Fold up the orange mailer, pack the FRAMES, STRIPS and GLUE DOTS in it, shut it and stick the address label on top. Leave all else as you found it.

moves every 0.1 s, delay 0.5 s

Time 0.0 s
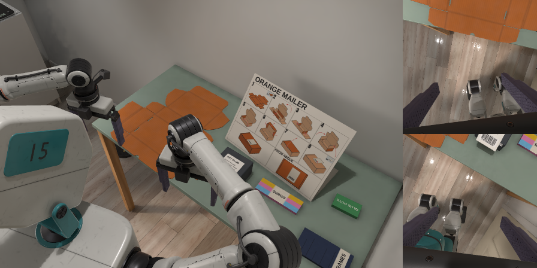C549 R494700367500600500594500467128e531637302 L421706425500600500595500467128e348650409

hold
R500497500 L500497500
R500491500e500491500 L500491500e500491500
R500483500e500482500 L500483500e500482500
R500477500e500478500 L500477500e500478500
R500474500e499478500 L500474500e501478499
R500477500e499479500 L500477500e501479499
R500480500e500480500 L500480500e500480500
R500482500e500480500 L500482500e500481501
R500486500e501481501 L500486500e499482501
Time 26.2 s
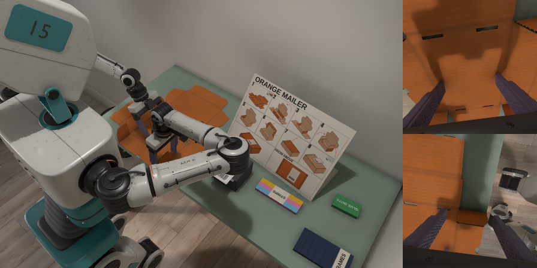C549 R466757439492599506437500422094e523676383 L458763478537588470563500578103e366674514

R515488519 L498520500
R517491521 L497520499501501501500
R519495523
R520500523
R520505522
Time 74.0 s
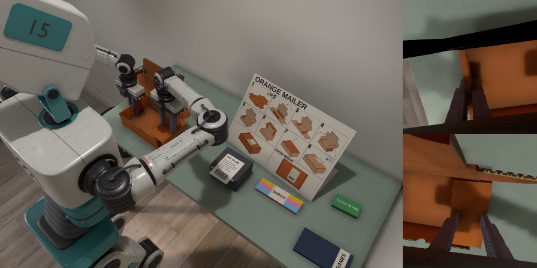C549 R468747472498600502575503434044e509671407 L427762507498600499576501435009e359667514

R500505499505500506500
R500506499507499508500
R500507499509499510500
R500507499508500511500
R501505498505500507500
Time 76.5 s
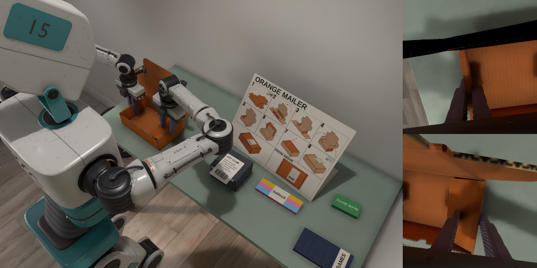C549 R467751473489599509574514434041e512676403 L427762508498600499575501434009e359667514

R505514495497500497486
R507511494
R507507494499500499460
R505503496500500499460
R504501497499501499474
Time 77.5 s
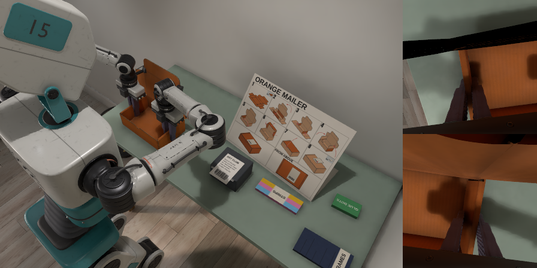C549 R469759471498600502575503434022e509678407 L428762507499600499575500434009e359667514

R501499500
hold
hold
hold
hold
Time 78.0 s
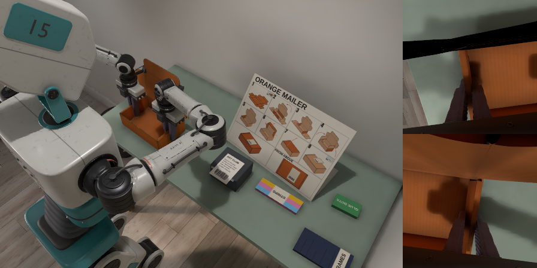C549 R469759471498600502575502434016e509678406 L428762507498600499575500434009e359667514

L500500499501500499517
L499499499501501498500
L500495499
L501487500
L501473500
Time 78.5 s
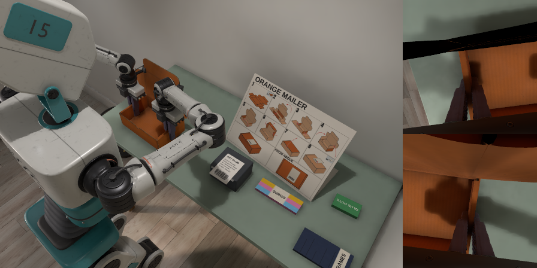C549 R470759470500600500575500434009e508678407 L427762508498600499575501434009e359667514

L500462500
L500460499e492483497
L501463498498497499474e492486497
R500501500 L503474491493484496500e488492497
L506486483488471494500e484499498
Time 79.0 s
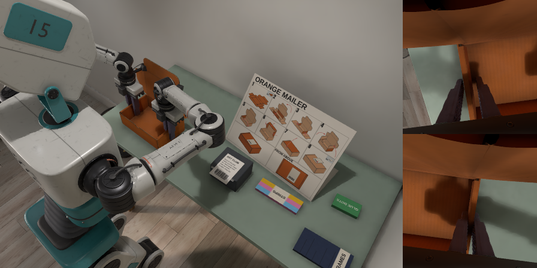C549 R469759471500600500575500433009e508678408 L427756507500600500575500434026e356664513

L508492478485465493500
R500502500500500499500 L510492476483464494500
L513493474481465495500
R501503499 L516495471479466496500
R501503499499500499500 L519497468477466497500e491507499
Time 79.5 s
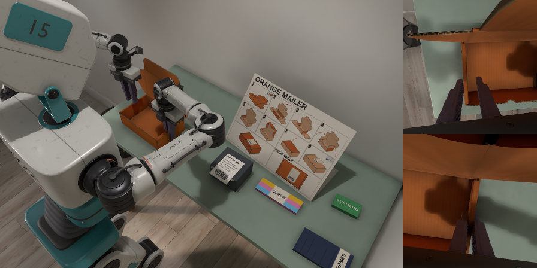C549 R469759471500600500575500433009e508678408 L429739503507599491588490453026e350659512

R501504499 L521498465475468498500e493509500
L524499463473469498500e495511500
R501505499 L527502462473471497500
R501505499499500499500 L532506461474475495500
R501506499 L535511460477481494500
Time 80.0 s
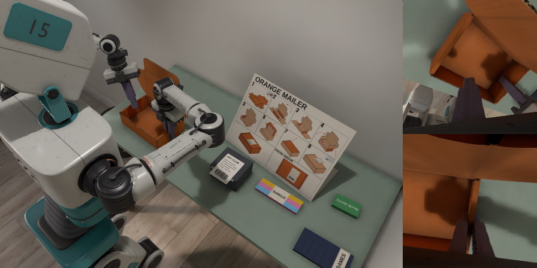C549 R469759471501600500575499433009e508677408 L436736488529590468595479525000e343663511

L532515465484489493500
R501507499499500498500 L527515474490496492500
R501508499 L516512486
R501509499 L505510495
R501510499 L501509499
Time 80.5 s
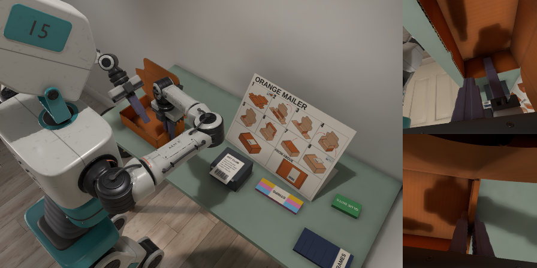C549 R469759471501600500575499434009e508678408 L452738466555567449569499573000e345671513

R501511499 L501510500500501499500
L501510501
L501513501
L501516501
R500510499499500499510 L502517501
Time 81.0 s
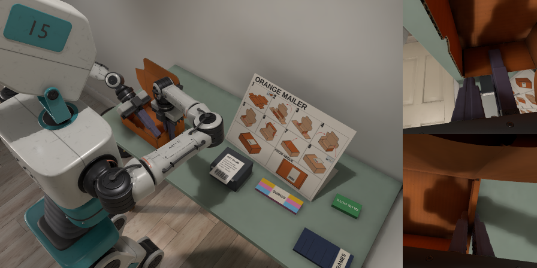C549 R469759471501600499575499434009e508678408 L460744459561558446566501575000e351679513

R500507500499500500507 L502517500
R500506500500500500500 L502516500
R500501501501500500500
R497496503501500501500
hold
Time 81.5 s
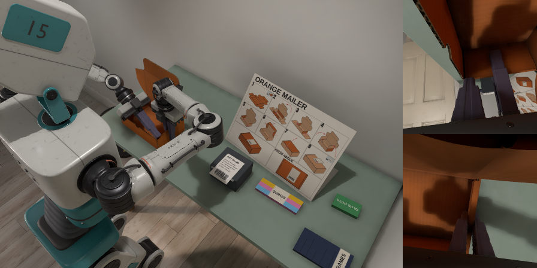C549 R469759471501600500575499434009e508678408 L459745459562556445567500575000e349682513

hold
hold
R500498500500500500511 L500503500
L499499501e501492501
L498494502
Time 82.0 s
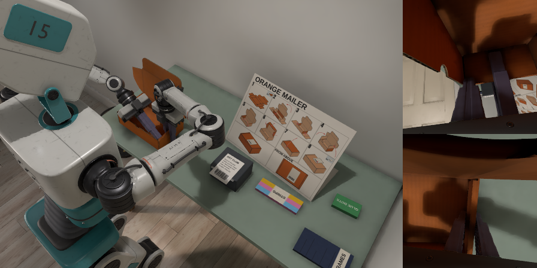C549 R469760471500600500575500434017e508679408 L460748459562556445566500575000e350683513

R501498499 L495487504501500501500
R501492499 L483479516504500504500
R500484500 L470474530508501508500
R499480500 L459480541513503513500
R500478500 L453490547517503517500e476472491
R501478499 L451495551519503519500e483475492
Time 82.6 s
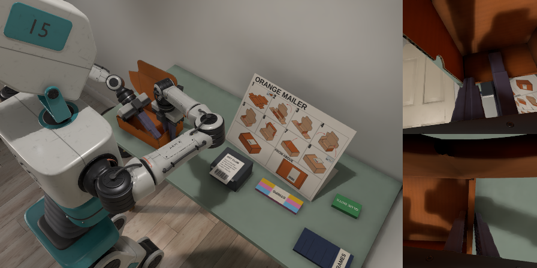C549 R469760471500600500575501434028e508678408 L459746460561557446566500575000e349679513

R501478499500501500500 L451497552520504520540e490481494
R501479497500503500500 L450498553520505519500e491484494
R502482496500505500500 L450500554518507517500
R503484495500506500500 L450501553516509515500
R504487494500507500500 L451503552514510514500
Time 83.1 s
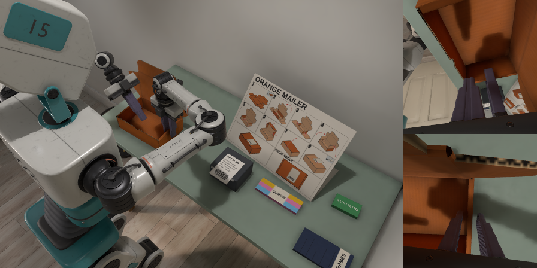C549 R469750471500600501575501434028e509673407 L440736479545579459569498573000e335665509

R504490493500508500500 L453505551512511512500
R504492493499507500500 L456507547510512509500e487502494
R503493494499506501500 L463506539508510508500
R502494495500506500500 L471504531507508506500
R502497497500504500500 L484503518504505504500
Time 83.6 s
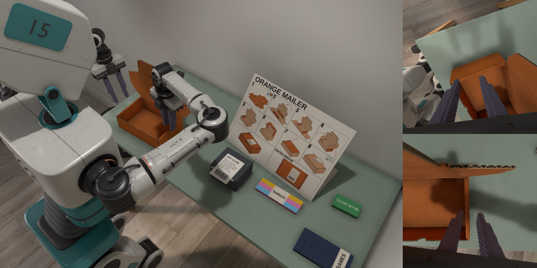C549 R471740468500600501569501428028e511667404 L413735508515598486578497563040e328662506

hold
hold
hold
hold
hold
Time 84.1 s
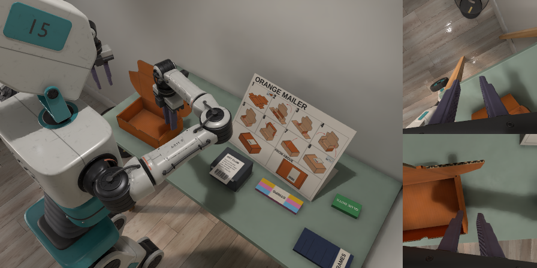C549 R472735465500600501560501420028e513665401 L393738529501600499588500548040e323664504

hold
L501500500
hold
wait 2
R513501475500506500540 L499500498
R526502451500512500540e528496452 L498500496500501500500
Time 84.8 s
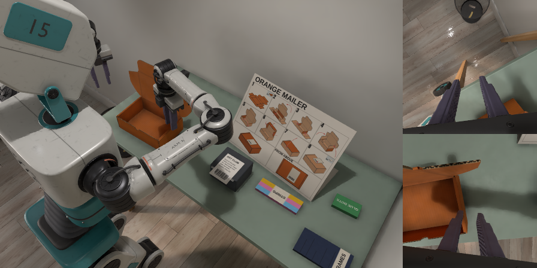C549 R472735465500600501559501420028e513665401 L393738529499600500588501548040e323663504

R531502441500514500540 L498499494
R531501441500514500540 L497500494500501500500
R531502442499514500540 L496501494500501500500
R530502441499515500537 L497500494500501500500
R530502440499515500500 L497499494500501500500
R531502441499514500500 L496500493500502500500
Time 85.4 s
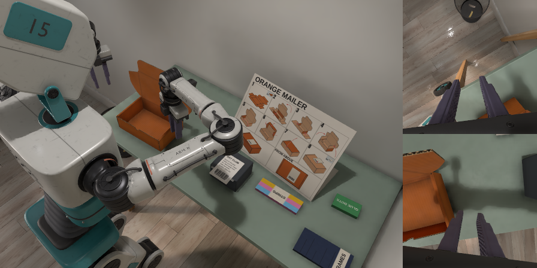C549 R481736448500600501547501412049e522665384 L393738528499600500588501547040e322664503

R531502441499514500500 L496500493
R530502441498514500500 L496500493500501500500
R530502441498514500500 L497500494500501500500
R530502441499515500500 L497500494
R530503441499515500500 L497500494500501500500
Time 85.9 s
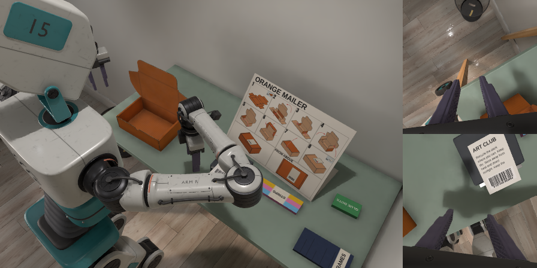C549 R498737417500600502522502403089e527668346 L391738524500600500589500545040e319665502

R530502442499514500500 L497500494500502500500
R531502442499514500500e458513457 L497501495
R531502441499514500500e459514464 L497500495
R530502441499514500500e463512473 L497500494500501500500
R530502442499514500500e466509477 L497500495
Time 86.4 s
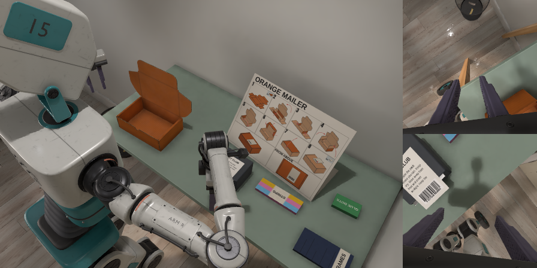C549 R514738385499600502495502400105e512674309 L389738521500600500590500543040e317667500

R531502442499515499500e472506484 L497501496500501501500
R531502442499515499500e478505489 L498500496
R531502441499514500500e483504492 L498500495500501500500
R530503441499514500500e489502495 L498500495
R530502442498514499500e494498497 L498500496499501500500
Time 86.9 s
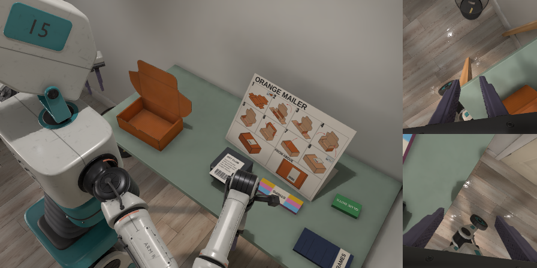C549 R531739353499600502469501405105e490680290 L387738518500600500591500541040e314669499

R531502442498514499500e500499500 L498500496
R530502443499514499500e505498502 L498500497500501500500
R529502445499514499500e510496504 L498500497
R529501446499513499500e515497507 L498500496
R527501451499512499500e518497509 L499500496500501500500
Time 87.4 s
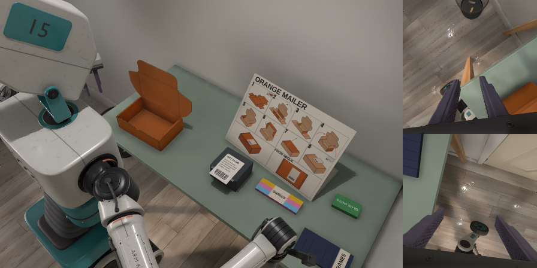C549 R547741321499600502444501417105e482682285 L386738516500600500592500539040e313669498

R517501470498507499500 L499500498
R507500490498503499500
R502499499
hold
hold
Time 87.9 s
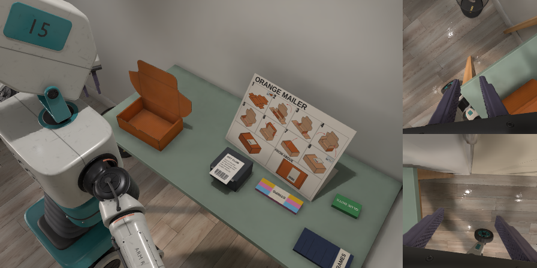C549 R561741294499600502427501432105e486681287 L385738514500600500592500538040e312670497

hold
R500500499
R501500499
R501500499
hold
hold
